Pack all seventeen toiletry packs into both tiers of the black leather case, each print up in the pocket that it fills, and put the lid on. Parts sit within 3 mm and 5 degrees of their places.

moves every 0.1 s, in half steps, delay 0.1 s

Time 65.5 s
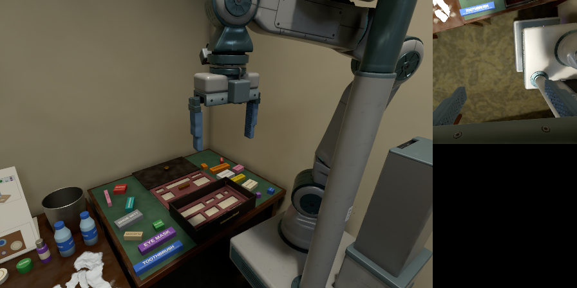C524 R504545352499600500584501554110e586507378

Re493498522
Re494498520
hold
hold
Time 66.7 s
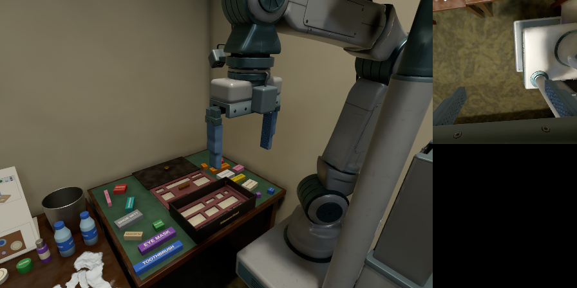C524 R514545334499600500577501564110e590506374

hold
hold
hold
hold
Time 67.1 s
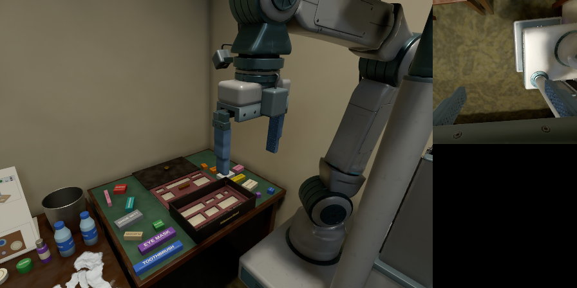C524 R514545334499600499576501565110e590506374

hold
hold
hold
R482510516500486500492
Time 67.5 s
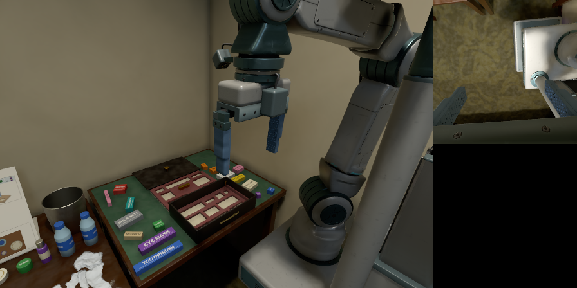C524 R514545334499600499576501564110e590506374

R462522533501472498483
R443534546501466498500
R435542553500466500492
R431550557500466500500
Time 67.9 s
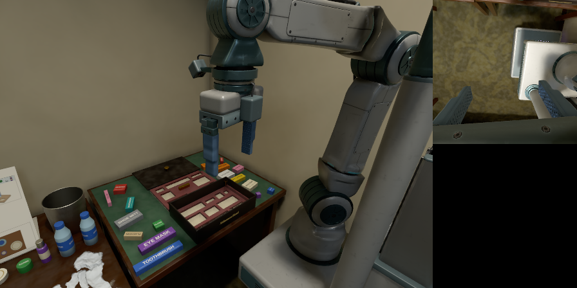C524 R505551341500600500562500578085e586506375

R434554557500466500492
R435558555500466500500
R438558552500466500491
R439564551500466500500
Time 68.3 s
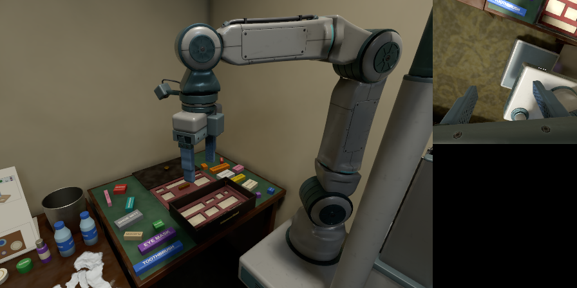C524 R490563353500600500540500592068e576505376

R442568548500466500492
R446572546500466503500
R448576543500466503491
R453580541500466500500
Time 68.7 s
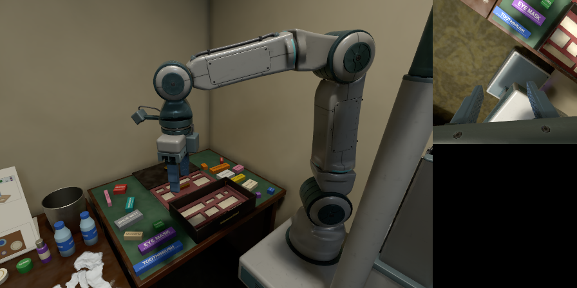C524 R476580365500600500512500599051e562507379

R455584538500466500492
R459586536499466502500
R465586533499466502492
R467590530502466501500
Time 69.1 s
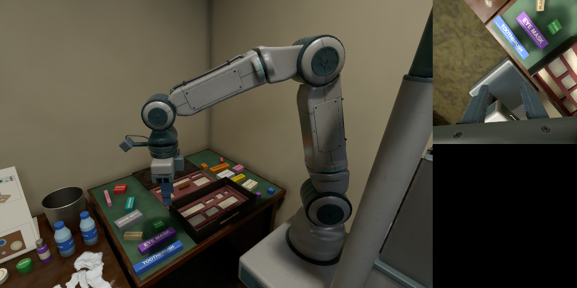C524 R467599373500600499486501599035e549510382

R468594526502466501500
R474596522500466500500
R478596520500466500500
R483590517499466502500
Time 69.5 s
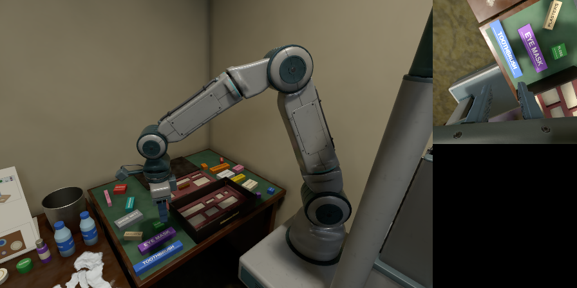C524 R461620378501600500461500592035e535515386

R487582513499468502500
R491566511500468500500
R492548506500468500500
R497526503500480503500
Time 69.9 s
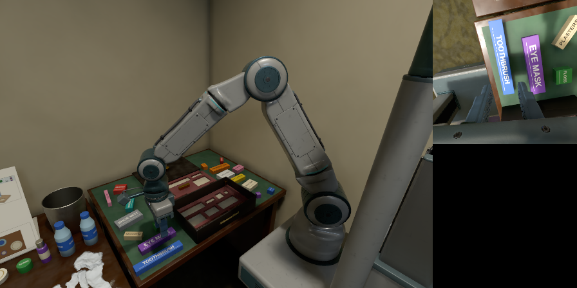C524 R458635380501600500439501580035e526521390

hold
R500500500500500500500
R500500500
hold
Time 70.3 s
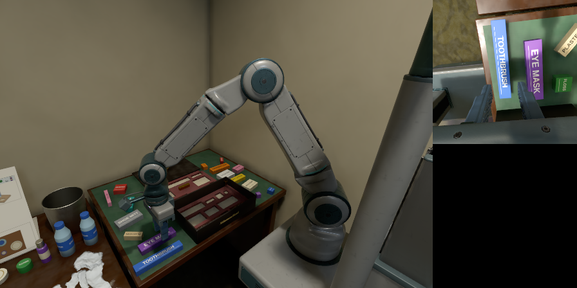C524 R458636380500600500437500578035e525521390

hold
hold
E500509
E500533
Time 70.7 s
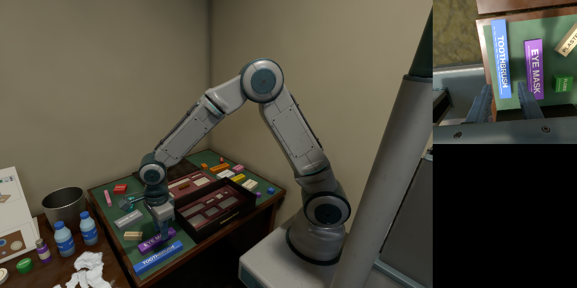C524 R458636380500600500437500578035e525521390

E500565
E500591
E500599
E500586
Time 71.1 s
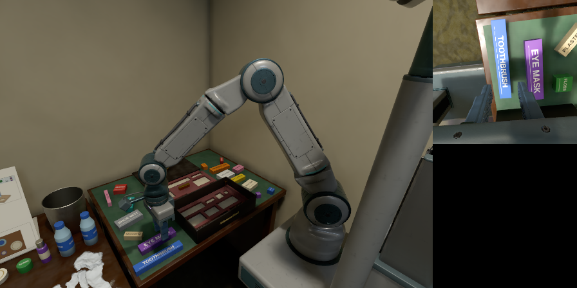C524 R458636380500600500437500578035e525521390

E500556
hold
hold
hold
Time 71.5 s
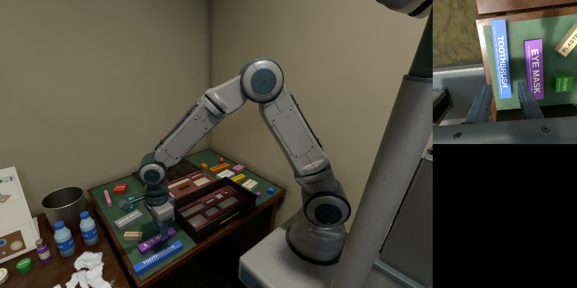C524 R458636380500600500437500578035e525521390

hold
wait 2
R501492498
R501490496
R501526496500500503500
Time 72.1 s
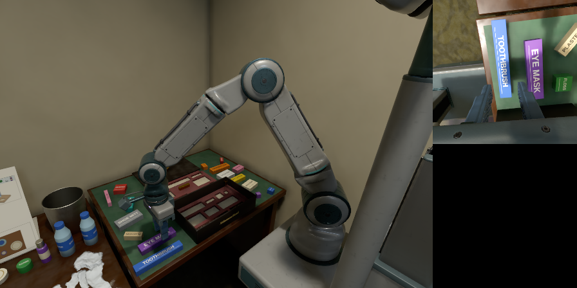C524 R458635380500600500437500578035e526521390

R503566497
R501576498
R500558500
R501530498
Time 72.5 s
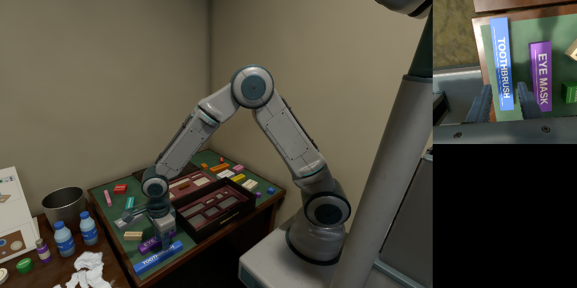C524 R458649379499600500437500578035e519526390

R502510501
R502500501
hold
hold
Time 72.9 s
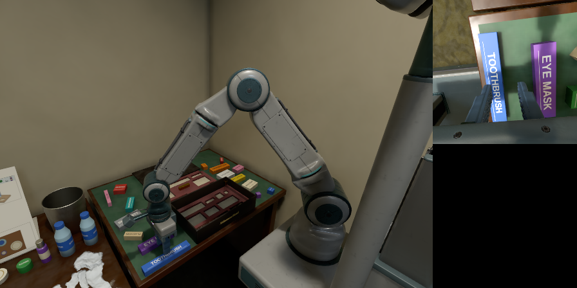C524 R459650379499600500437499578035e518526390

hold
R503490500
R508480499
R527484499500498500500
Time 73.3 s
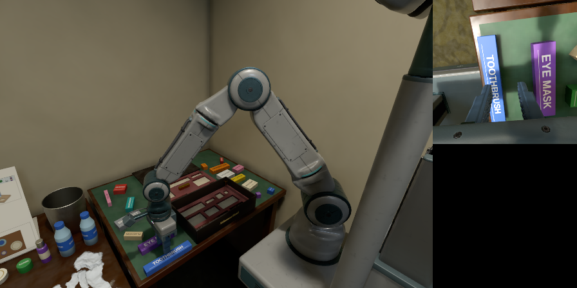C524 R459648379499600500437499578035e520525390

R541496501
R534510500
R518518500
R507516498
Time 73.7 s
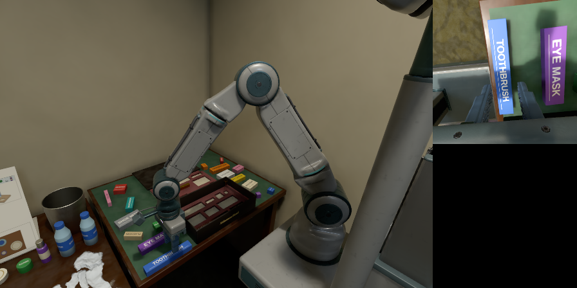C524 R466649379499600500437499577035e522523390

hold
hold
hold
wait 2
R499514502
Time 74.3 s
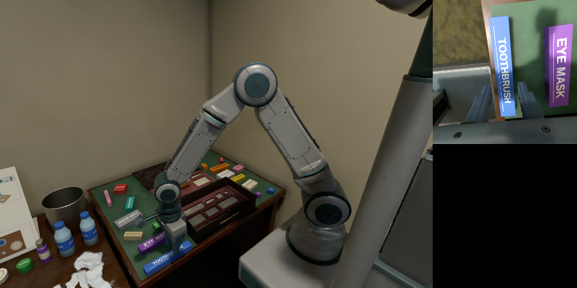C524 R466650379499600500437499577035e522523390

R499526502
R500530500
R503526500
R500518500
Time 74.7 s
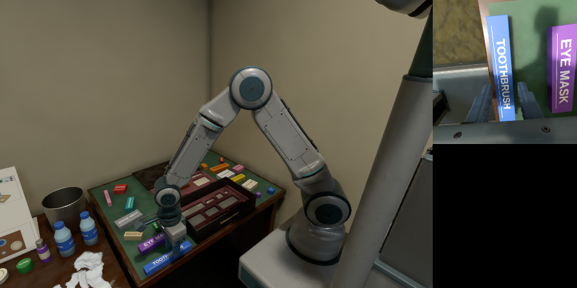C524 R466654379499600500437499577035e519526390

R500510500
hold
hold
R500500500500500500482
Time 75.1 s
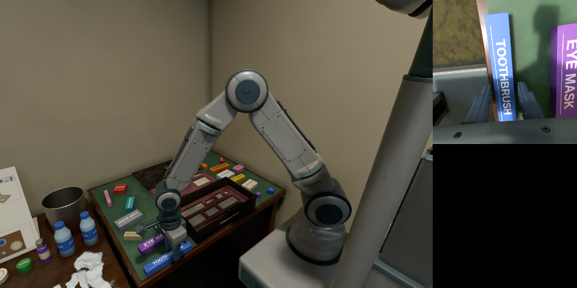C524 R466657379499600500437499578035e517527390

hold
hold
hold
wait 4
R500480500
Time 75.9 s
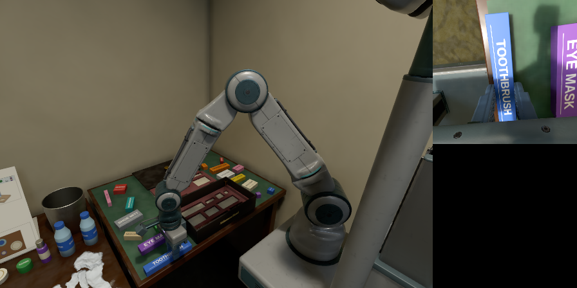C524 R466657379499600500437499577025e517527390

R502458501
R505434504
R509420511
R520426522
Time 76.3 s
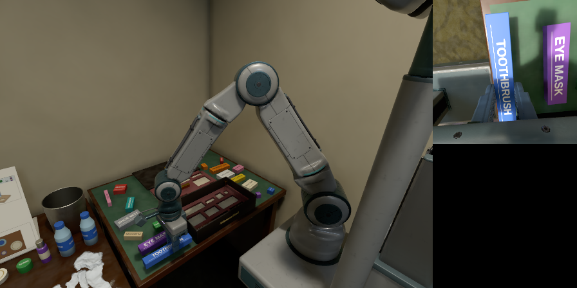C524 R466647380499600500437499577025e523523390

R533446535
R547472553500498497500
R560492566
R567500572
